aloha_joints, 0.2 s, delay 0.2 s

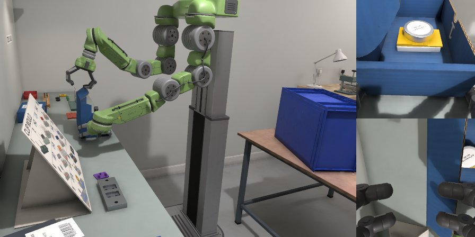R joints -19 -1 74 55 47 -140 -110, 577 -55 230, 35 0 -94, -94 0 -35, 44, tips 18 -30 130, 18 30 130, -18 30 130, -18 -31 130. L joints 7 -5 65 14 95 -107 18, 516 32 32, 1 -88 -47, -100 -1 0, 126, tips 18 73 147, 18 -72 147, -18 -71 148, -18 71 148. Torso joints 822. Base. Camera 683 1350 505, -40 -87 -29, -92 40 5
[0.127, -0.084, 1.136, 0.252, 1.664, -1.873, 0.306, 1.00, 0.018, 0.073, 0.147, 0.018, -0.072, 0.147, -0.018, -0.071, 0.148, -0.018, 0.071, 0.148, -0.337, -0.012, 1.291, 0.965, 0.819, -2.449, -1.923, 0.35, 0.018, -0.030, 0.130, 0.018, 0.030, 0.130, -0.018, 0.030, 0.130, -0.018, -0.031, 0.130, 0.822, 0.000, 0.000, 0.000]

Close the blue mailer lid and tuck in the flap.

[0.128, -0.087, 1.138, 0.252, 1.666, -1.876, 0.308, 0.91, 0.018, 0.057, 0.151, 0.018, -0.048, 0.153, -0.018, -0.042, 0.153, -0.018, 0.048, 0.153, -0.320, 0.064, 1.295, 0.840, 0.886, -2.495, -1.888, 0.36, 0.018, -0.030, 0.130, 0.018, 0.030, 0.130, -0.018, 0.029, 0.130, -0.018, -0.031, 0.130, 0.821, 0.000, 0.000, 0.000]
